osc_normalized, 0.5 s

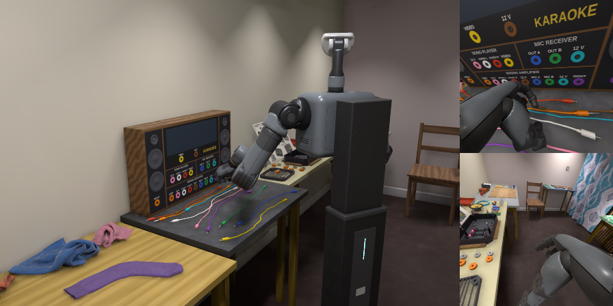R 528 -304 222, 44 12 -89, 3 -99 -12, 71, tips 17 -13 122, 29 105 124, 6 44 75, -13 40 67. L 563 269 78, 32 -23 -92, -45 -89 7, 15, tips 17 -24 108, 26 -67 109, 6 -44 75, -13 -40 67. Base. Camera -1138 981 702, 89 -39 -25, -40 -92 -1

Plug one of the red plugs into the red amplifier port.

[0.000, 0.000, 0.000, 0.000, 0.000, 0.000, -0.48, 0.000, 0.000, 0.000, 0.000, 0.000, 0.000, 0.000, 0.000, 0.000, 0.000, 0.000, 0.000, 0.432, 0.043, -0.263, -0.082, -0.035, -0.151, 0.73, 0.001, -0.009, -0.001, -0.004, -0.001, 0.000, 0.000, 0.000, -0.007, -0.001, -0.002, 0.003, 0.000, 0.000, 0.000]
